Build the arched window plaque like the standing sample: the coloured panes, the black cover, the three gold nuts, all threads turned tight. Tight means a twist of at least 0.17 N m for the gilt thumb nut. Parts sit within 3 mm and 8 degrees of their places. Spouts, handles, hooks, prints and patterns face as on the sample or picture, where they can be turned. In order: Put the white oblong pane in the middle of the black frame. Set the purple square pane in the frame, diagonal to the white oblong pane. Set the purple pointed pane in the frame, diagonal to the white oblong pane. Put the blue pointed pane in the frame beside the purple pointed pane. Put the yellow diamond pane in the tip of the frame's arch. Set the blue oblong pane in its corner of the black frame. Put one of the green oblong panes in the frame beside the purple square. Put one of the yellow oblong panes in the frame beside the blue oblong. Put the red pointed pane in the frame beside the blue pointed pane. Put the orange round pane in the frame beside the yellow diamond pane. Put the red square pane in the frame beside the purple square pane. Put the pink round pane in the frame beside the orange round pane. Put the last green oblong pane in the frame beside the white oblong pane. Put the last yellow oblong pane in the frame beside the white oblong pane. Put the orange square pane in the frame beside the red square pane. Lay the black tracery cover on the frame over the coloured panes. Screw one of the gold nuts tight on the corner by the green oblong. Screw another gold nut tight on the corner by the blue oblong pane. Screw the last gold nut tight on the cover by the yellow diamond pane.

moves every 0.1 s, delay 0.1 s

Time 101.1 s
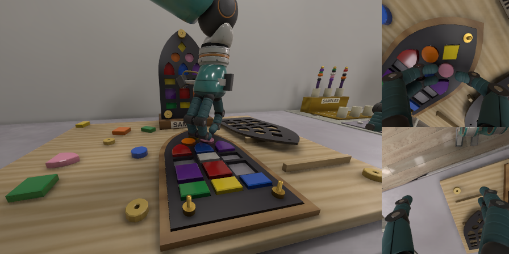C519 R580512293500600500400500504126t500425646i512574647m488574647e633439243 L509528327494600494554508584030t500525629i512478631m488479631e448444303

L481486490501496500500
L469493486501493499500
L457498486501491499500e458485492
L449500490501490499500e452485488
L447500503502489499500
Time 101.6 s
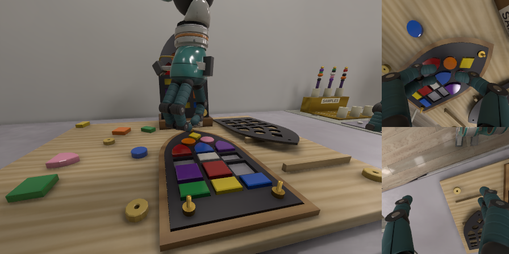C519 R580512293500600501400500504126t500425646i512574647m488574647e633440243 L493524321496600496543506590030t500524629i512477631m488477631e429436299

L450501517502489499500
L459501533502489499500
L469505542501489499500
L479509543501490499500
L487512538502492500500
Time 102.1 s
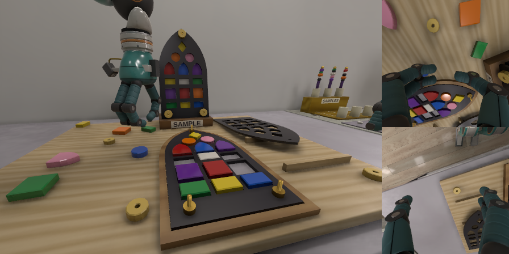C519 R580512293500600501400500504126t500425646i512574647m488574647e634439243 L471525335500600498524502597030t500524629i512477631m488477631e415440296

L494512525501495500500
L498508513501498500500
L499504505
hold
hold
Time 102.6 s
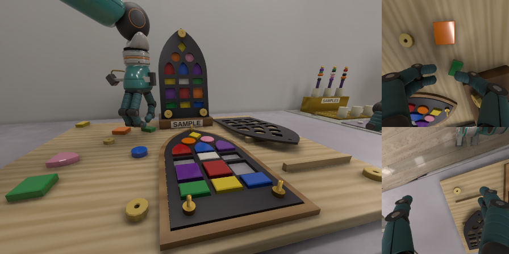C519 R580512293500600501400500504126t500425646i512574647m488574647e633439243 L468529344500600500518500598030t500524629i512477631m488477631e417444298

hold
L501504499
L501509498500499500500
L500510498
L500508500
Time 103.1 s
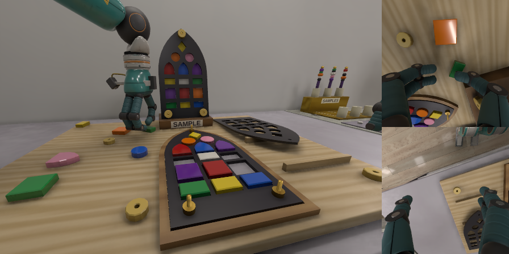C519 R580512293500600500400500504126t500425646i512574647m488574647e633439243 L468532344500600500517500599030t500524629i512477631m488477631e417445299

L500505500
L498502500e502497500
L494501498e498495498
L490501497e492497496
L487501497t500500501e488499495
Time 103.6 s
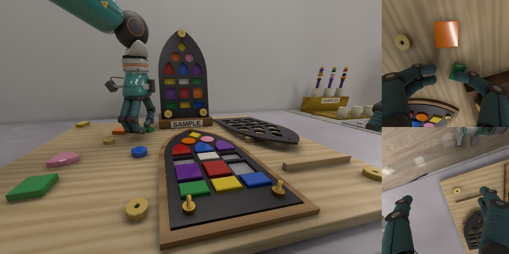C519 R580512293500600501400500504126t500425646i512574647m488574647e633440243 L465533343500600500517500599029t500524629i512477631m488477631e416444298

L486501497t500501502
L491502498
L496501499
L499498499
L499495500500501500500
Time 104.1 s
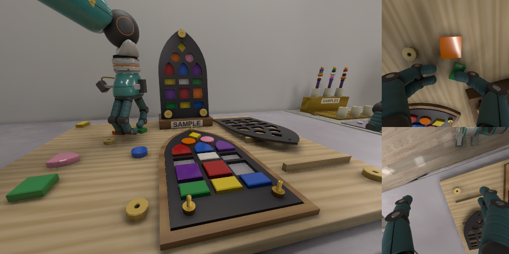C519 R580512293500600500400500504126t500425646i512574647m488574647e633439243 L462532342500600500517500599030t500524630i512477631m488477631e413443296

L501492502500503500500
L502491505500507500500
L503495509500513500500t500500499
L503499513500517500500
L503500511500514500500
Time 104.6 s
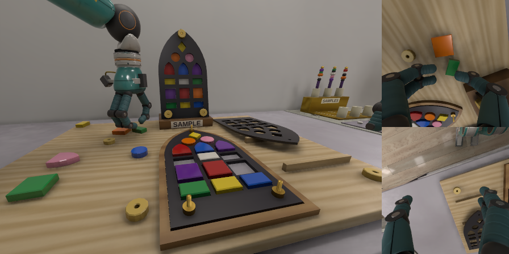C519 R580512293500600501400500504126t500425646i512574647m488574647e633439243 L463530346500600500534500594030t500525630i512477631m488477631e414444297

L502500507500509500500
hold
L500500501500501500500
hold
L500500500
hold
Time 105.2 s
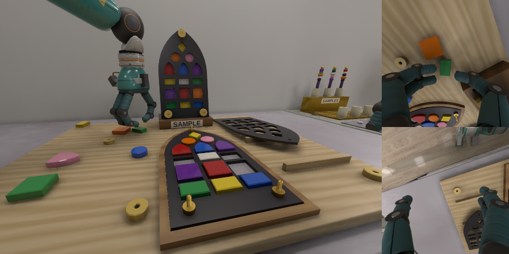C519 R580512293500600500400500504126t500425646i512574647m488574647e633439243 L464530348500600500542500591030t500525629i512477631m488477631e415445298

L499502500t500497499i500502499m500502499
L498504500500501500500t500498500i500502500m500502500
L498506500t500497499i500502499m500502499
L498507500t500495498i500504498m500504498
L499507500t500499500i500501500m500501500
L500506499t500498500i500502500m500502500
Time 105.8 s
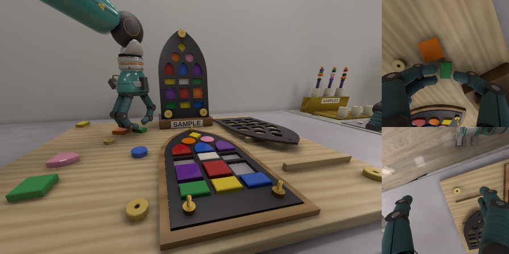C519 R580512293500600500400500504126t500425646i512574647m488574647e633439243 L463532348500600500543500590023t500520628i512480629m488480629e415447298

L500504500t500502501i500499501m500499501
Lt500502501i500499501m500499501
hold
hold
Lt500495500i500505500m500505500
hold
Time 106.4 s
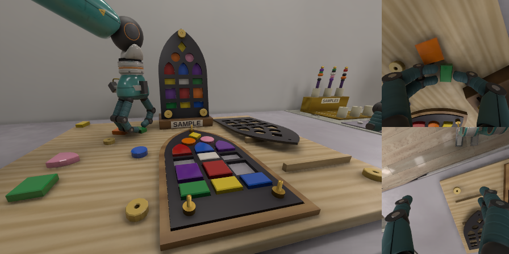C519 R580512293500600500400500504126t500425646i512574647m488574647e633439243 L463534348500600500543500590025t500522629i512480631m488480631e415447299

Lt500495500i500505500m500505500
Lt500497500i500505500m500505500
Lt500502500i500501500m500501500
Lt500499498i500502499m500502499
L500500500
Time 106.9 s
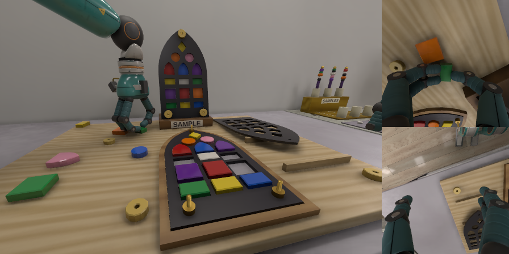C519 R580512293500600501400500504126t500425646i512574647m488574647e633439243 L463533348500600500543500590016t500518629i512485631m488485631e415447298

L500498500t500496499i500503499m500503499
L500495500t500496499
L500491499
L501485495500499500500t500495497i500504498m500504498
L503478487501497500500t500494497i500505498m500505498
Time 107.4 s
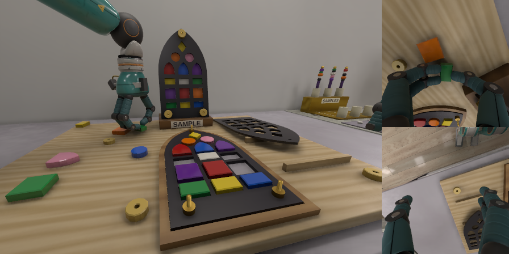C519 R580512293500600500400500504126t500425646i512574647m488574647e633439243 L463531347500600500543500590015t500518630i512485631m488485631e414445297

L507479475501494500500
L511486462501490500500e492479489
L518494454501487500500t500492496i500506497m500506497e496481491
L525498451501486499500e502483494
L532500453501486499500t500491496i500507497m500507497e512485499
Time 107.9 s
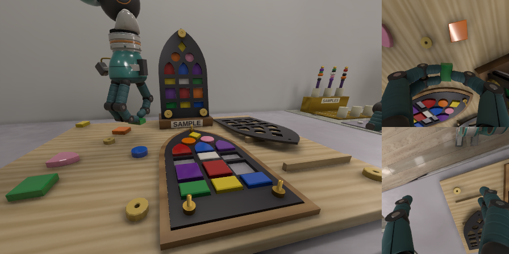C519 R580512293500600501400500504126t500425646i512574647m488574647e633439243 L472523327500600503524497597015t500518630i512485631m488485631e412435293

L538501458501486500500e525486504
L545500465501485500500
L550500473501485500500
L554500482502485499500
L556501489502485499500
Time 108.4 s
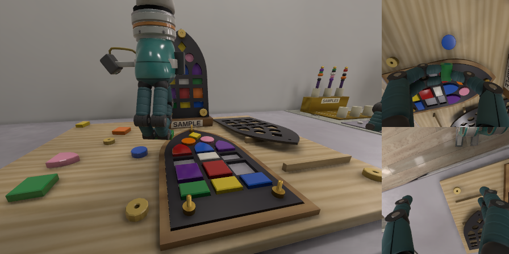C519 R580512293500600500400500504126t500425646i512574647m488574647e633439243 L496523310499600507497493600015t500518630i512486631m488486631e432429297

L553502495501487500500e554502504
L547504500501489500500e548504501
L535508502501491499500
L520514502501494499500
L509514502
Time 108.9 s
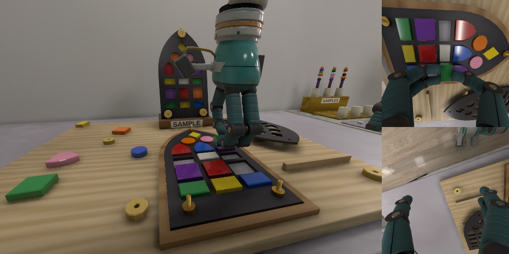C519 R580512293500600500400500504126t500425646i512574647m488574647e633439243 L518527310498600509479491597015t500518630i512486631m488486631e455432298

L502511501
L500506500
hold
L500501500
hold
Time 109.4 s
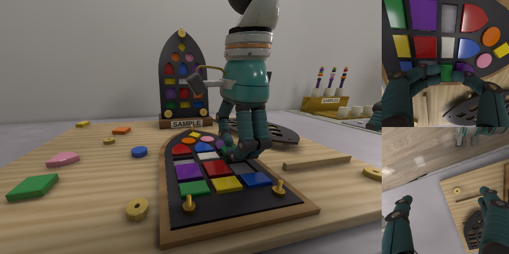C519 R580512293500600501400500504126t500425646i512574647m488574647e633439243 L519530310498600509478491597015t500518630i512486631m488486631e456434299

hold
L499500500502500501500
L499501500503500502500
L500503500502500502500
L500505500
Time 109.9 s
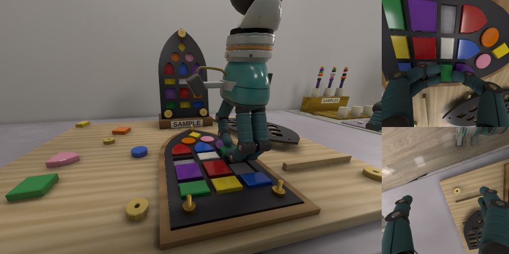C519 R580512293500600501400500504126t500425646i512574647m488574647e633439243 L518531311496599512479487597015t500518630i512486631m488486631e458434298

hold
Lt500491494
hold
hold
L500501500t500495497i500504498m500504498
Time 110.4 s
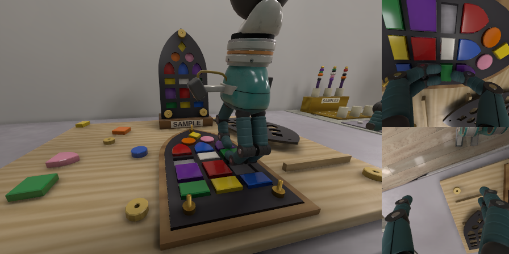C519 R580512293500600500400500504126t500425646i512574647m488574647e633439243 L518531311496599512479487597015t500518630i512485631m488485631e458434298

Lt500500501i500501500m500501500
Lt500502500i500498500m500498500
L500498500t500503500i500497500m500497500
L500494500t500505500i500494500m500494500
L500489500t500511500i500488500m500488500
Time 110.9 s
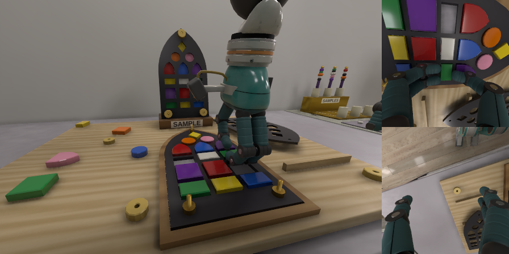C519 R580512293500600500400500504126t500425646i512574647m488574647e633439243 L518530311496599512479488597023t500522631i512482631m488482631e458434298

L497484502t500509500
L491481505
L479485510499501500500
L466493516499502500500t500500499
L454498523499502500500
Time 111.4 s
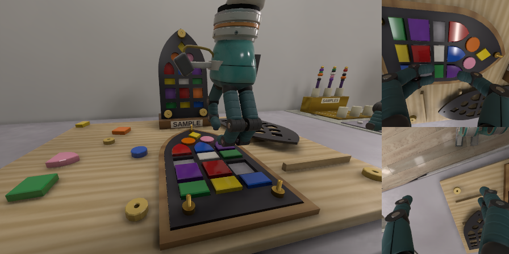C519 R580512293500600501400500504126t500425646i512574647m488574647e633439243 L507523316496599511480488597039t500529630i512473631m488473631e447430298

L448500527498503499500e452500499
L445500528498503499500e451504497
L445500527498503500500e454506495
L445501527498502500500
L446499528498502500500
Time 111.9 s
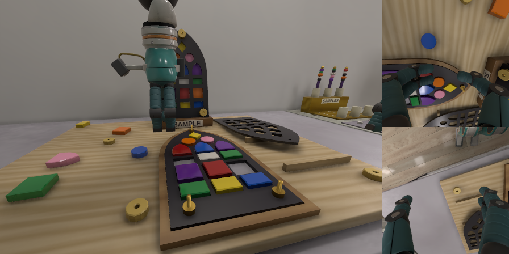C519 R580512293500600501400500504126t500425646i512574647m488574647e633439243 L477523330498600507485493599039t500529629i512472631m488472631e421433295

L445501527498503500500
L445500528499503500500
L445499528499503500500
L446500528498503500500e478508491
L446500527498503500500e481509492
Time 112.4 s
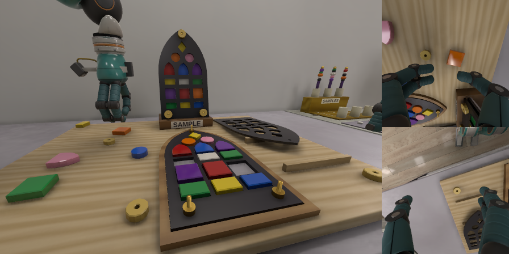C519 R580512293500600501400500504126t500425646i512574647m488574647e634439243 L450523343500600504490496599039t500529629i512472631m488472631e404438290

L446500527499503500500e484510494
L445502528499503500500e489511497
L446506527498503500500
L452512523498503500500
L461515520
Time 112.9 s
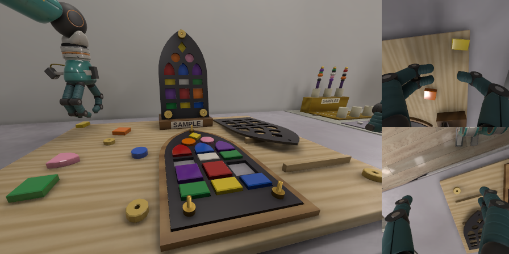C519 R580512293500600500400500504126t500425646i512574647m488574647e633439243 L421526356501600500495500600039t500529629i512472631m488472631e398446289

L475514513500502501500
L487509507500501501500
L495504503
hold
hold
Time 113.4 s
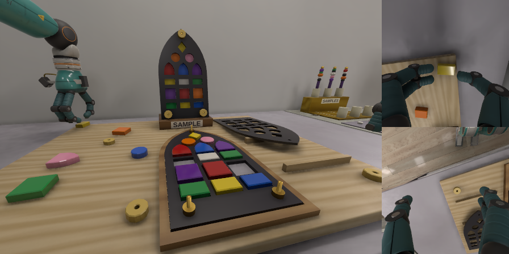C519 R580512293500600501400500504126t500425646i512574647m488574647e633439243 L413530360500600499497501600039t500529630i512472631m488472631e399451291

L501504500
L501508500
L501509500
L500506500
L500503500
hold
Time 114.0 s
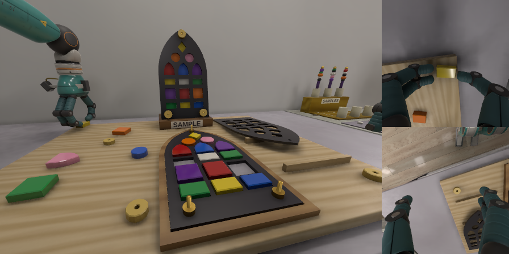C519 R580512293500600500400500504126t500425646i512574647m488574647e633439243 L414534360500600499497501600039t500529630i512472631m488472631e399452291

hold
hold
Lt500494500i500506499m500506499
hold
hold
Li500505500m500505500
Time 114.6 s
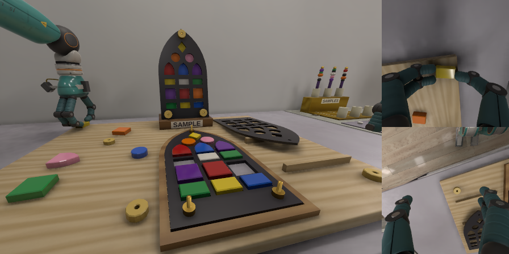C519 R580512293500600500400500504126t500425646i512574647m488574647e633439243 L414534360500600499497501600030t500524630i512477630m488477630e399452291

Lt500501500i500501500m500501500
Lt500500498i500502499m500502499
Lt500499498i500501499
L500499500t500497498i500503499m500503499
L500495500t500496499
L500490500501500500500t500495499
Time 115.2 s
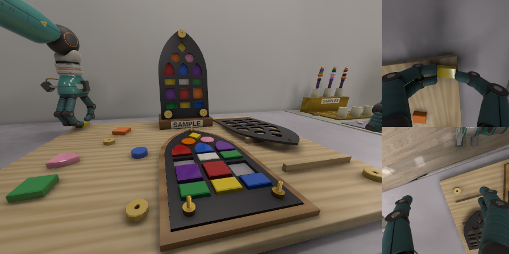C519 R580512293500600500400500504126t500425646i512574647m488574647e633439243 L414532360500600500496500600029t500525629i512479630m488479630e399452291

L505484497501502500500i500504499m500504499
L513478492500506500500t500494498m500505499
L524479484500512500500i500505498m500506498
L537486475501518500500t500493497i500506498
L546494469501522500500e497483491
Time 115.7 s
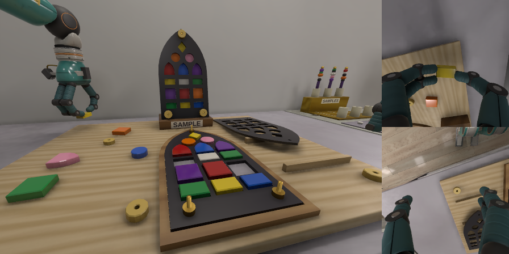C519 R580512293500600500400500504126t500425646i512574647m488574647e633439243 L424524353500600501514499599028t500524630i512479631m488479631e396445287

L551498466501524499500t500492496i500507497m500507497
L553500464501525499500
L553500464501526499500
L553500464501526499500
L553500464501526499500e516493508
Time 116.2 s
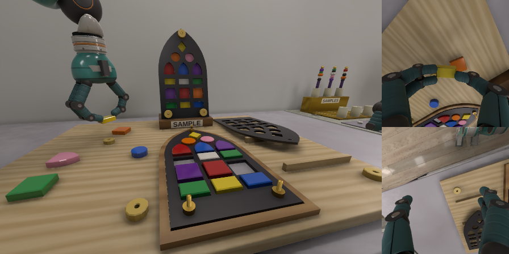C519 R580512293500600500400500504126t500425646i512574647m488574647e634439243 L456523333502600504561496579028t500524629i512479631m488479631e399439287

L553500463501526499500e521492510
L553500464500526498500e524495512
L553500464500525498500e527496513
L553500464500525498500e532497514
L549502467500524498500e534500514
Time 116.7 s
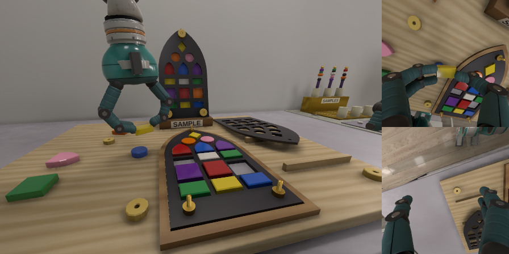C519 R580512293500600500400500504126t500425646i512574647m488574647e633439243 L485524314506600503591494541028t500524629i512479631m488479631e414436294

L543504471500521498500e531502512
L532507478500515498500e525503509
L518514487499509499500
L508514495500504499500
L503511499
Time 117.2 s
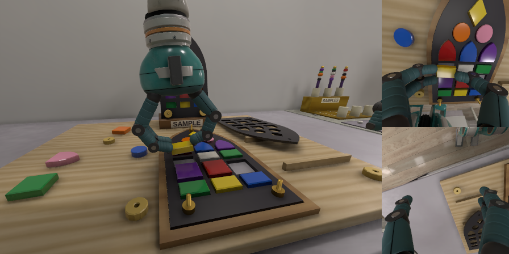C519 R580512293500600501400500504126t500425646i512574647m488574647e633439243 L497528306508600502597492522028t500524629i512479631m488479631e425438299

L500507500
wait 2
L500500500
hold
L500500499501500501500
L501501498502499502500
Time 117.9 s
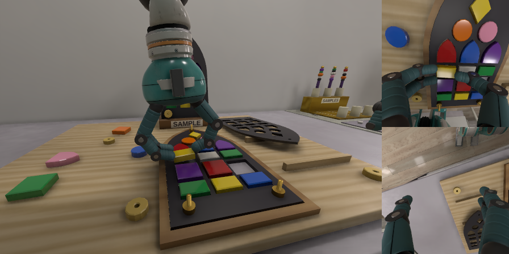C519 R580512293500600500400500504126t500425646i512574647m488574647e634439243 L497530306508600502597492522028t500524629i512479631m488479631e426439300

L501502498
L500504499
hold
L500502500
hold
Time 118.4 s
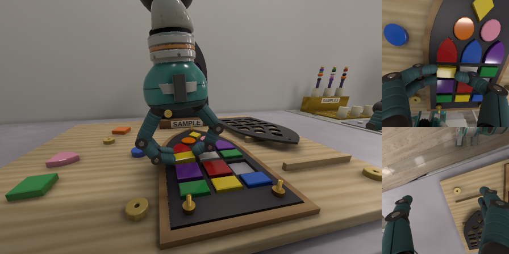C519 R580512293500600500400500504126t500425646i512574647m488574647e634439243 L497531305506600503597493523028t500524629i512479631m488479631e427439300

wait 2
Lt500495499i500504499m500504499
Lt500500501i500501500m500501500
Lt500502500i500498500m500498500
L500499500t500503499i500497500m500497500
L500495500t500505499i500494500m500494500
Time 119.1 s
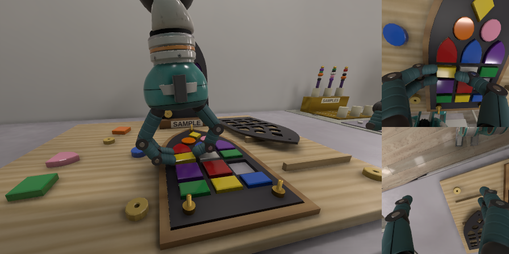C519 R580512293500600500400500504126t500425646i512574647m488574647e634439243 L497531305506600503597493523030t500525630i512478631m488478631e427439300

L499490500i500495500m500495500
L497484503t500502500i500496500
L493480507500501501500
L483485515500504501500
L473493525499506501500
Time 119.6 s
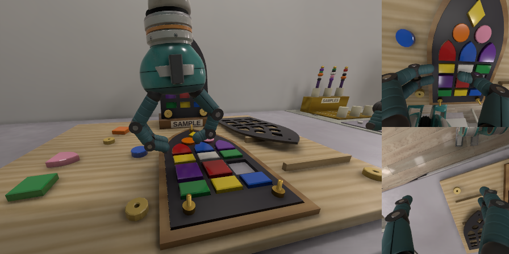C519 R580512293500600501400500504126t500425646i512574647m488574647e633439243 L493523309506600503598494520040t500529629i512472631m488473631e422436297

L463499534499507502500e473505493
L458500539499508502500e474504492
L456500541499508502500
L456501540500508502500
L456504540500509503500
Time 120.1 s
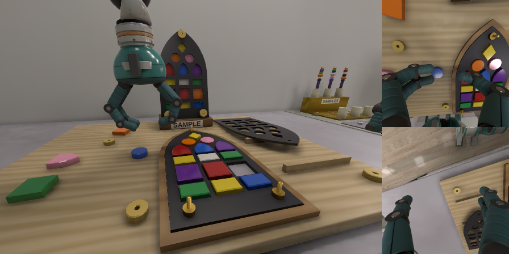C519 R580512293500600500400500504126t500425646i512574647m488574647e633439243 L473524326503600500600497508040t500529629i512472631m488473631e409441293

L457506540500509503500
L461511536500507502500
L468515529500506502500
L480514519500504501500
L490509510500502501500
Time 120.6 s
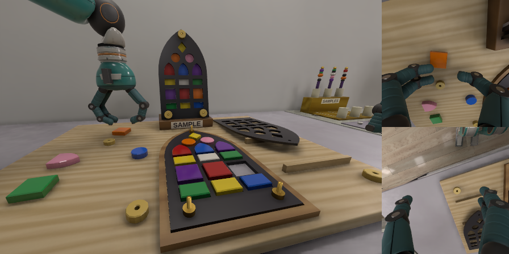C519 R580512293500600500400500504126t500425646i512574647m488574647e633439243 L453529344500600499600500495040t500529629i512472631m488473631e405448293

L496504504
hold
hold
hold
L501503499501501500500
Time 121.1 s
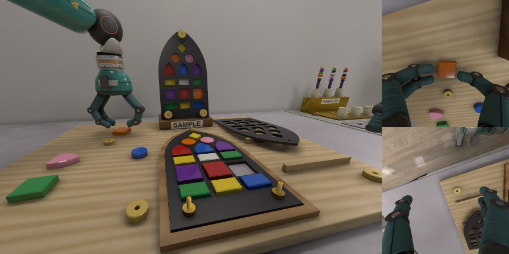C519 R580512293500600501400500504126t500425646i512574647m488574647e633439243 L451531346499600499600501494040t500529629i512472631m488473631e405449294

L502507499
L501508499
L501506500
L500504500
hold
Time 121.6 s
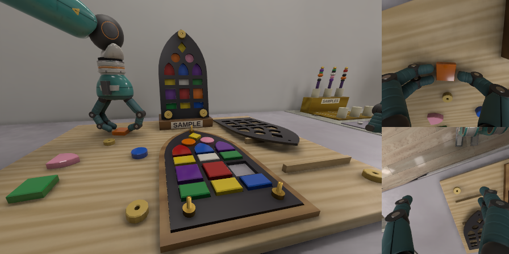C519 R580512293500600500400500504126t500425646i512574647m488574647e633439243 L451534346499600500600501493040t500529629i512472631m488473631e405450294

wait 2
Lt500492500i500505500m500505500
hold
Lt500494500i500505500m500505500
Li500505500m500506500
Lt500502499i500502499m500502499
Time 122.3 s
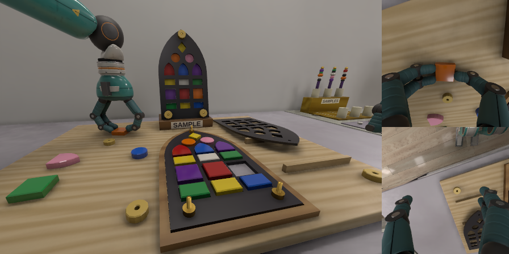C519 R580512293500600501400500504126t500425646i512574647m488574647e633439243 L451534346499600500600501493029t500524630i512477631m488477631e405450294

Lt500499498i500502499m500502498
L500500500i500500499
L500498500t500496499i500502500m500502500
L500495500e502494500
L501491500t500496499m500503500
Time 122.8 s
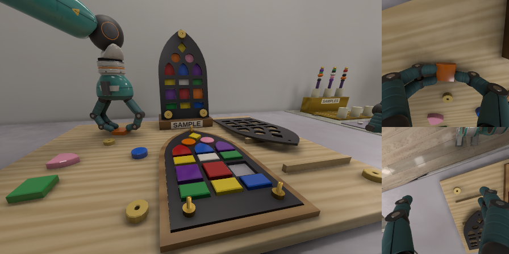C519 R580512293500600500400500504126t500425646i512574647m488574647e633440243 L451533346499600500600501493029t500524629i512478631m488478631e405449294

L505484497t500495498i500504498m500505498
L512477492500499500500i500505498
L523480485500497501500t500494498m500506498
L535487477500495502500t500494497i500506498
L545494471500494502500t500493497m500507498
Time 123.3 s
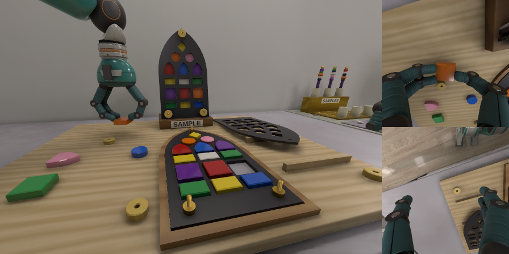C519 R580512293500600501400500504126t500425646i512574647m488574647e634439243 L461524340498600500600502497028t500524630i512478631m488478631e408443294

L550498468500494501500
L552500466499494501500t500492496i500507497m500507497e534491510
L551500466499494502500e539489509
L551500466499494502500
L551501466499493502500
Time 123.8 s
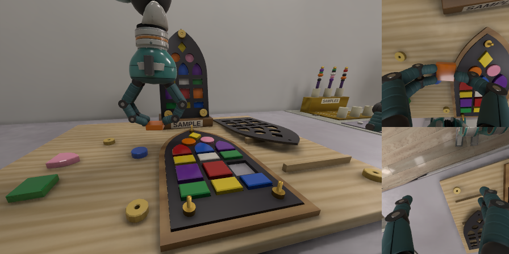C519 R580512293500600500400500504126t500425646i512574647m488574647e633439243 L489523322494600499599506508028t500524630i512478631m488478631e427438299

L552500466500493501500
L551501466500494501500
L547502469499494502500
L541503473499495501500e543499497
L531508480500496500500e534502497
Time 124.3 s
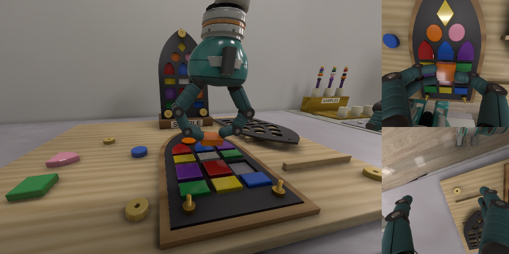C519 R580512293500600500400500504126t500425646i512574647m488574647e633439243 L515524305491600498598509520028t500524630i512478631m488478631e452437300

L518513488500498500500
L508515494499499500500
L502511498
L500506500
hold
